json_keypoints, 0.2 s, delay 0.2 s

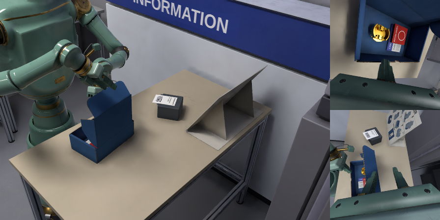R 578 -84 339, 27 58 -77, 94 2 34, 44. L 410 -8 94, 21 -43 -88, -2 -90 44, 0. Base. Camera 1329 -790 961, -46 67 -58, 81 59 3
{"right": {"points": [545.8, -152.9, 431.1, 548.2, -84.2, 327.8, 607.9, -83.1, 349.4]}, "left": {"points": [385.1, 43.9, 199.4, 409.9, -17.0, 98.5, 410.4, 1.0, 89.8]}, "base": [0.0, 0.0, 0.000]}

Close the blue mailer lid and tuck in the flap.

{"right": {"points": [527.2, -153.4, 384.9, 527.3, -84.8, 281.4, 587.5, -83.9, 301.6]}, "left": {"points": [385.1, 43.2, 193.9, 409.1, -16.9, 92.4, 409.5, 1.1, 83.7]}}
